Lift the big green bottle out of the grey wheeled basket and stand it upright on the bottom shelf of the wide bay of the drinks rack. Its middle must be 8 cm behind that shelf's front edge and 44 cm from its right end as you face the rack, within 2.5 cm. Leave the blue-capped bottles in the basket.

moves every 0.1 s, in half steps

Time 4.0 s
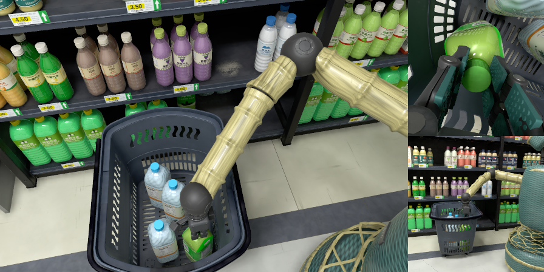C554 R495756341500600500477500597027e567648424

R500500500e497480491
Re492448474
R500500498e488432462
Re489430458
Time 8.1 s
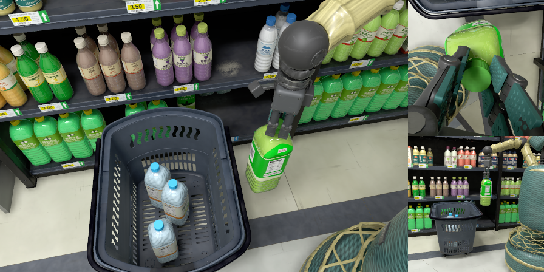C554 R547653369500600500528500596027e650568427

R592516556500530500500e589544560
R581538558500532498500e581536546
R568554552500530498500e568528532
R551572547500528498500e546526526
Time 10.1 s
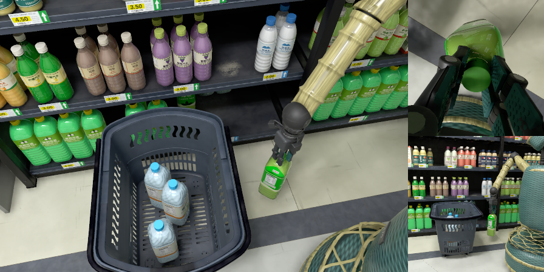C554 R571753407500600500589500545027e635604453

R501576506500506500500
R500556502
R500534500
R500512498
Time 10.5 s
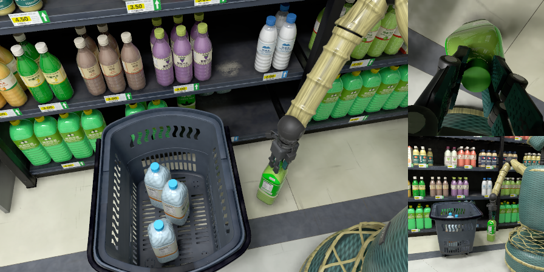C554 R572769408500600499591500542027e626614456

hold
R500496500
hold
hold
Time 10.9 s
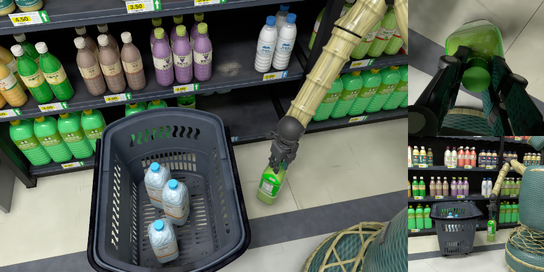C554 R572769408500600499591500542027e626614456

Re478488484
Re459470467
Re442456450
Re422442432
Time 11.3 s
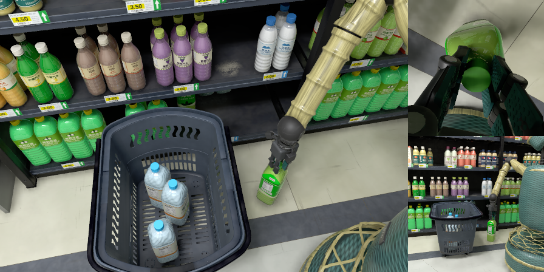C554 R572769408500600499591500542027e625614455

Re427432429
Re383412391
R498496500502500500500e401434400
Re416446411
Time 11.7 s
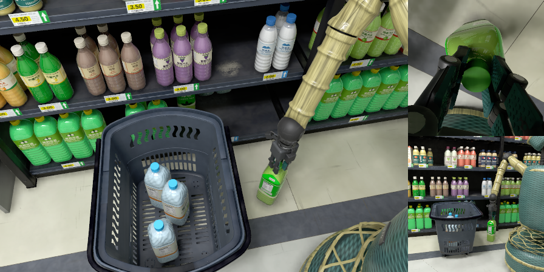C554 R572769408500600499591500542027e611602442

Re433468430
Re452480445
Re460482451
hold
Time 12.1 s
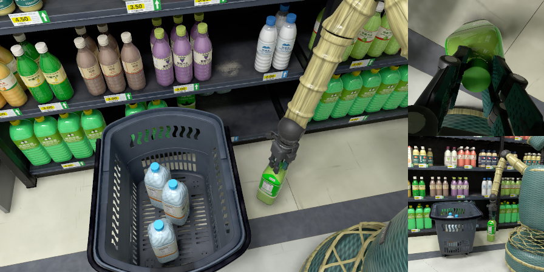C554 R572769408500600499591500542027e603597433

hold
hold
hold
R500506500500500502540
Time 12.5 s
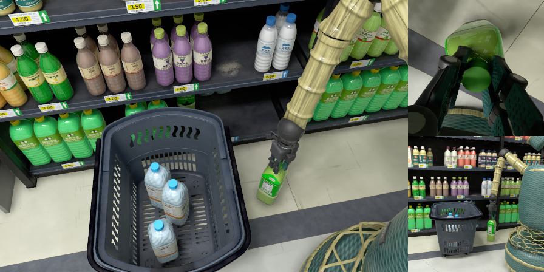C554 R572769408501600500590500543027e601596430

R500506500500500502540
R498504500500500500540
R498498500502500500540
R500498500502500500540
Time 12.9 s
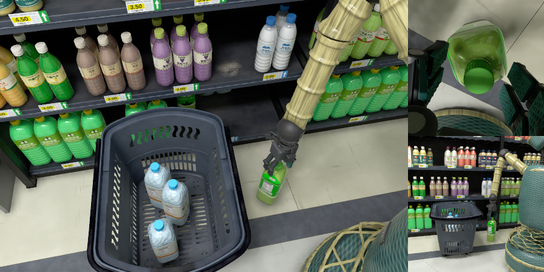C554 R571769408500600500590500543082e600597430

R502500500500500500530
hold
hold
hold
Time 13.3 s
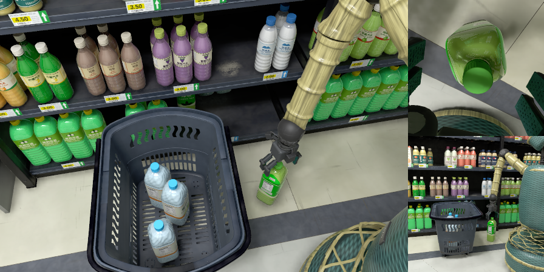C554 R572769408500600500590500543112e600597430

R502502498509496493500
R504506499520492487500
R507508497527490484500
R509510497531490485500
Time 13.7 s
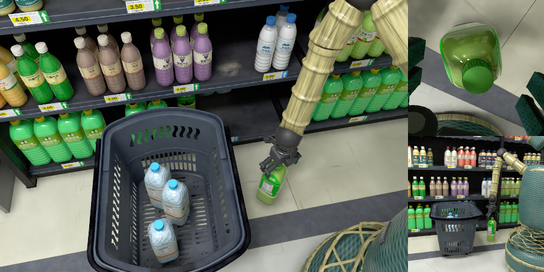C554 R572771408507599512588488546112e590597421

R509512497532488489500
R509514497533486497500
R511516496530482505500
R509516495526480513500
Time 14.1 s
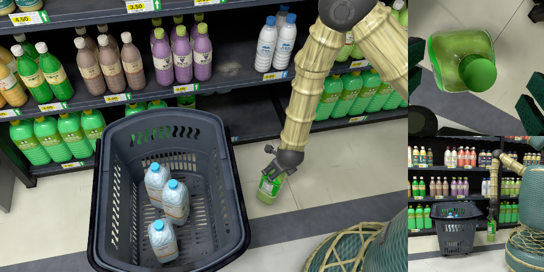C554 R575774408508593535582474550112e577602409

R507518495523480520500
R505520497518480525500
R503524496514478527500
R503524496509478528500
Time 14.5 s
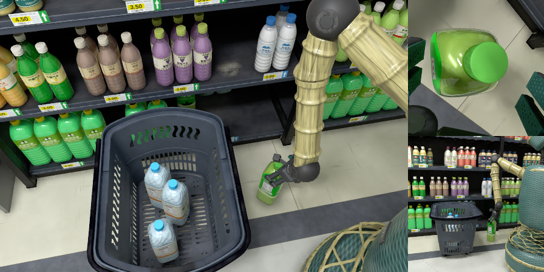C554 R575778407486587547578480560112e575614418

R500528498507478530500
R500530500507478530500
R500534502508478528500
R498536502509480528500
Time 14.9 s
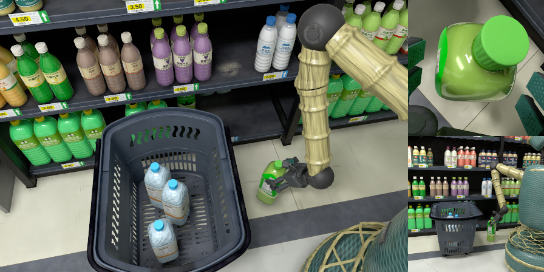C554 R575784406460579547570493571112e575631428

R495542503511480530500e496606534
R495550505513482529500
R495554507515484529500
R495556507520488528500
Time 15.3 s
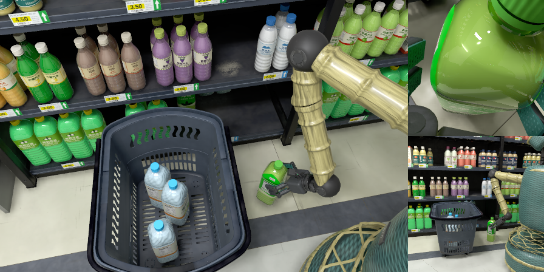C554 R573794407439564546561500580112e573655432

R497552508518492523500
R497540506513494516500
R497520504509496510500
hold
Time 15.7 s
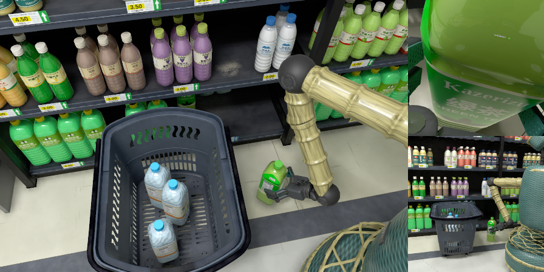C554 R572803407429550549556500583112e571673431

hold
R502500502500500500460
R502500502500500500460
R500500502500500500460
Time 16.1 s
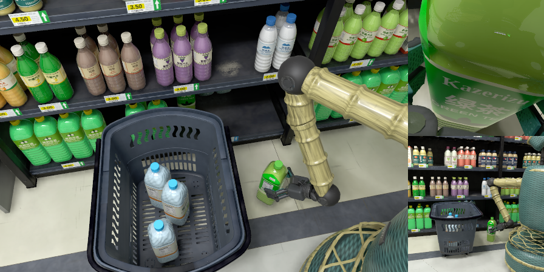C554 R573803408428550549556500583096e571674431

R500500500500500500460
R498502500500500500490
R498502502500500500490
R498502502500500500490
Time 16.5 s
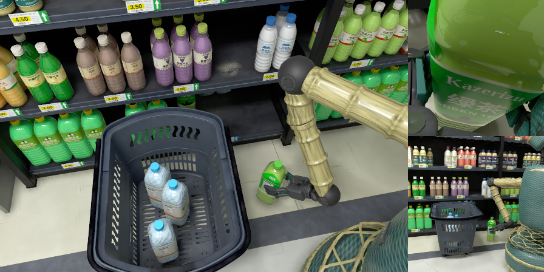C554 R573803408428550549556501583078e571674431

R498502502500500500490
hold
hold
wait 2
R486476512
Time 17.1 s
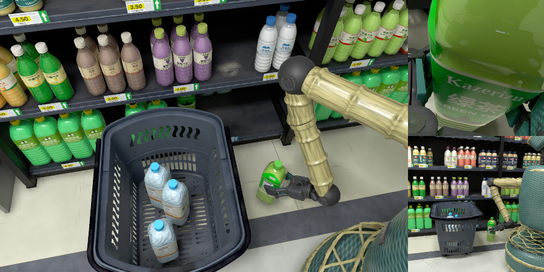C554 R573803408428550549556501583077e571674431

R472450524
R455426539
R447418548
R438430556502498502500
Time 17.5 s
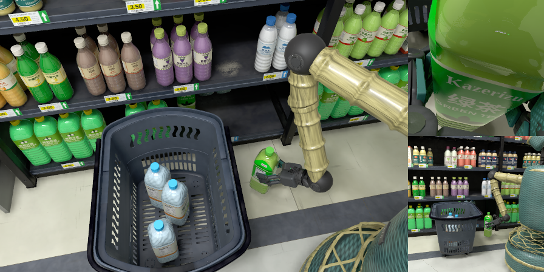C554 R562789417429551548556501583077e573654432

R433446560504498503500
R429456563503498505500
R428456565503498505500
R429458563502498502500
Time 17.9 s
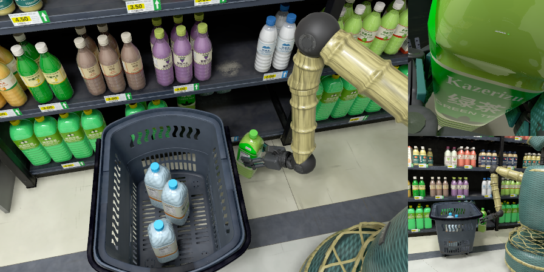C554 R547781431427550547555500584077e576637431

R429460563502498502500
R429458563502498502500
R430458563502498502500
R435460558502498502500
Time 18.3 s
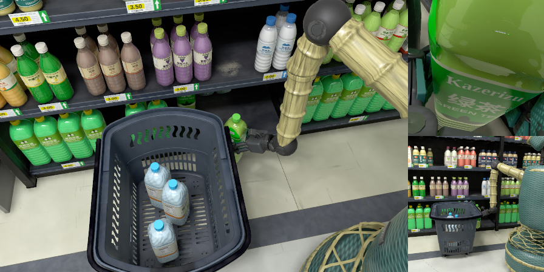C554 R531775445427551546553500585077e579627430

R445466550502498502500
R467476529
hold
hold
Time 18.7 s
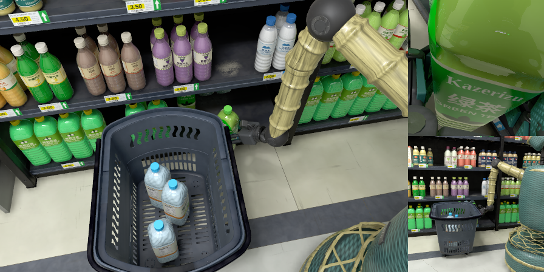C554 R525772450426550545552500585077e581623430

hold
hold
hold
R500490498
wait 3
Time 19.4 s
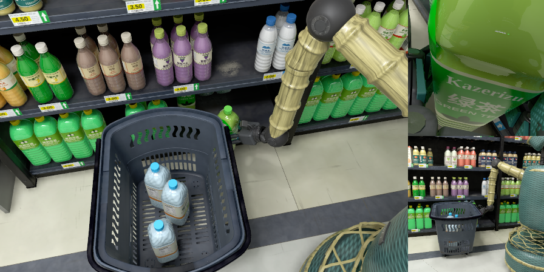C554 R525772450426550545552500585077e581623429

R474490524
R445490550502498502500
R426490567
R423492570502498502500
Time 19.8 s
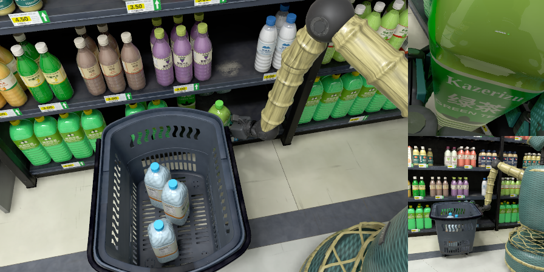C554 R515772459426550544552500586077e580625430

R419490573
R421488574502498502500
R421488574502498502500
R428494569502498502500
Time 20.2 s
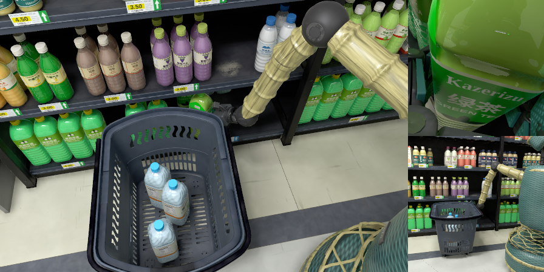C554 R499772473425550543550500587077e580631432

R444512553
R466530535
R486536514502500502500
R497526504
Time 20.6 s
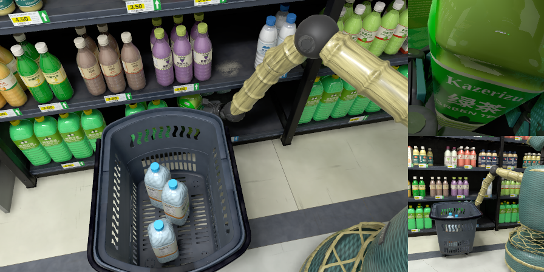C554 R488780483425550542549500587077e578642434

R502510498
hold
hold
hold
R500502500500500498535
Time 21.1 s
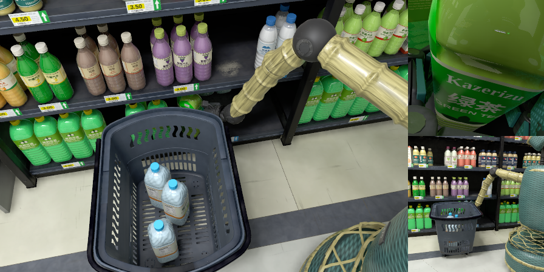C554 R488781483424549543549500587077e577644434

hold
hold
hold
hold
